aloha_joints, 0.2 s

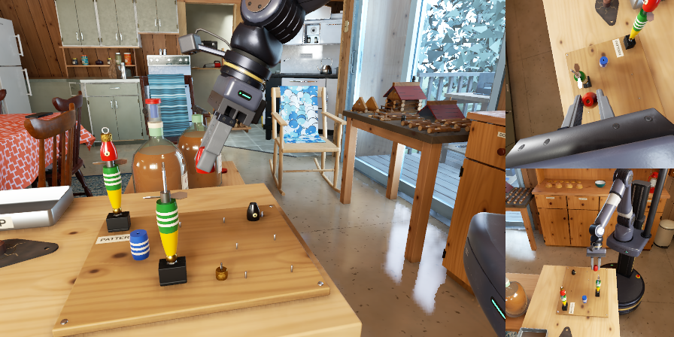R joints 2 28 96 25 35 128, 553 33 186, 39 23 -89, 51 -86 1, 28. Torso joints 507. Camera 355 448 320, 27 -91 -31, -96 -29 0
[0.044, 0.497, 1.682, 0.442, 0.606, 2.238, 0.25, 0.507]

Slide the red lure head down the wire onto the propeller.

[-0.019, 0.481, 1.612, 0.319, 0.637, 2.500, 0.00, 0.507]
